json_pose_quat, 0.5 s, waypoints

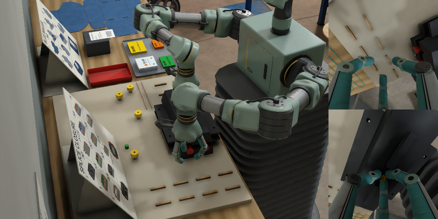R 362 -57 141, 1 1 -100, -98 19 0, 10, tips 0 -13 146, 11 7 146, -11 7 146. L 474 174 148, -1 0 -100, -12 -99 0, 44, tips 0 30 147, 26 -15 147, -26 -15 147. Base. Camera 1017 1238 1291, -31 -71 -62, -91 42 -2
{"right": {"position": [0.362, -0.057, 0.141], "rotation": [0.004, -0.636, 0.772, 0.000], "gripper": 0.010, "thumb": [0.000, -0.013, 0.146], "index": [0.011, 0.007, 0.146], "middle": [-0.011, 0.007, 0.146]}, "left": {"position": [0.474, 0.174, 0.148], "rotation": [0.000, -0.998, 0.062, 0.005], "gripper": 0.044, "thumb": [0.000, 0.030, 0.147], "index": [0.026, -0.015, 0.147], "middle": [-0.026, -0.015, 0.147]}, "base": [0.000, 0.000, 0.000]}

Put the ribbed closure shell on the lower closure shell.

{"right": {"position": [0.361, -0.057, 0.140], "gripper": 0.000, "thumb": [0.000, 0.002, 0.138], "index": [-0.006, -0.004, 0.134], "middle": [0.007, -0.004, 0.134]}, "left": {"position": [0.551, 0.053, 0.111], "rotation": [-0.001, -1.000, 0.021, 0.001], "middle": [-0.025, -0.015, 0.146]}}
